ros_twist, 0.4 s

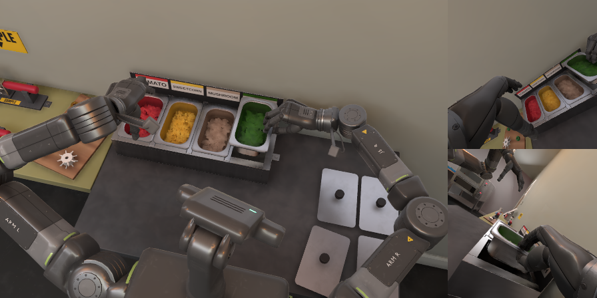R 582 -43 140, 0 64 -77, 6 77 64, 0, tips 15 39 123, 24 54 125, 7 54 125, -10 43 56, -22 42 51. L 433 249 313, 26 0 -97, -97 0 -26, 96, tips 15 12 123, 21 -106 124, 4 -106 125, -13 -107 122, -28 -104 102. Base. Camera -110 -67 1077, 53 12 -84, 22 -97 1

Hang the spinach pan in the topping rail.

right_twist: {linear: {x: 0.001, y: -0.001, z: -0.051}, angular: {x: -0.19, y: 0.00, z: 0.00}}
right_gripper: {position: 0.000}
right_thumb: {thumb_x: 0.000, thumb_y: 0.000, thumb_z: 0.000}
right_index: {index_x: 0.000, index_y: 0.000, index_z: 0.000}
right_middle: {middle_x: 0.000, middle_y: 0.000, middle_z: 0.000}
right_ring: {ring_x: 0.000, ring_y: 0.000, ring_z: 0.000}
right_little: {little_x: 0.000, little_y: 0.000, little_z: 0.000}
left_twist: {linear: {x: 0.000, y: 0.000, z: 0.000}, angular: {x: 0.00, y: 0.00, z: 0.00}}
left_gripper: {position: 0.096}
left_thumb: {thumb_x: 0.000, thumb_y: 0.000, thumb_z: 0.000}
left_index: {index_x: 0.000, index_y: 0.000, index_z: 0.000}
left_middle: {middle_x: 0.000, middle_y: 0.000, middle_z: 0.000}
left_ring: {ring_x: 0.000, ring_y: 0.000, ring_z: 0.000}
left_little: {little_x: 0.000, little_y: 0.000, little_z: 0.000}
cmd_vel: {linear: {x: 0.000, y: 0.000}, angular: {z: 0.000}}
